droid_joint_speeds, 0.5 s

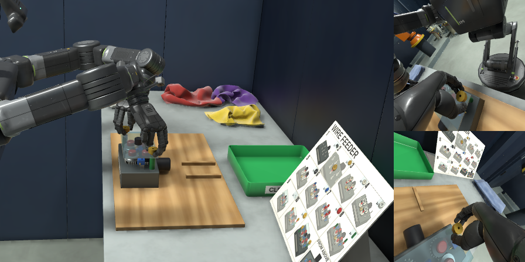R joints 123 9 -107 92 87 -104 134, 514 -46 124, 0 0 -100, 55 -83 0, 26, tips 16 25 124, 25 65 126, 7 66 126, -10 43 56, -22 42 51. L joints 105 39 -85 92 130 -87 -73, 445 115 124, 0 1 -100, 62 78 1, 26, tips 13 -27 124, 24 -67 126, 7 -68 125, -10 -43 56, -22 -42 51. Torso joints 181. Base. Camera 340 -1445 762, 19 91 -38, 98 -18 8

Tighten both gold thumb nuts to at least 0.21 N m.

[0.01, 0.53, 0.03, 0.55, -0.47, 0.87, -1.37, 0.63, -0.002, -0.005, 0.000, -0.002, 0.010, 0.000, 0.000, 0.007, 0.000, 0.001, -0.003, 0.016, 0.001, -0.004, 0.011, 0.33, 0.44, -0.35, 0.74, -0.74, 0.99, 2.02, 0.64, 0.002, 0.008, 0.000, -0.002, -0.008, -0.002, 0.000, -0.003, 0.000, 0.000, 0.006, 0.017, 0.001, 0.004, 0.010, 0.000, 0.000, 0.000, 0.000]
